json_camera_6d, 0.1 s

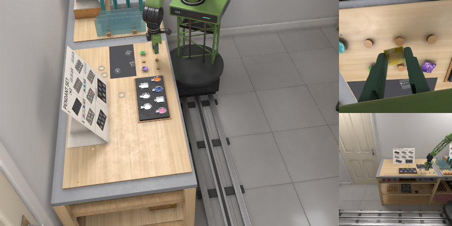R -78 -346 2024, 2 65 76, 31 71 -63, 30. Base. Camera 1359, -3 -66 -75
{"arm": {"position": [-0.078, -0.346, 2.024], "rotation": [0.950, -0.250, 0.185, 0.310, 0.714, -0.628], "gripper": 0.030}, "base": [0.000, 0.000, 0.000]}

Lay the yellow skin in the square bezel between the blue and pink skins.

{"arm": {"position": [-0.070, -0.303, 1.984], "rotation": [0.961, -0.228, 0.159, 0.276, 0.717, -0.640], "gripper": 0.029}, "base": [0.000, 0.000, 0.000]}
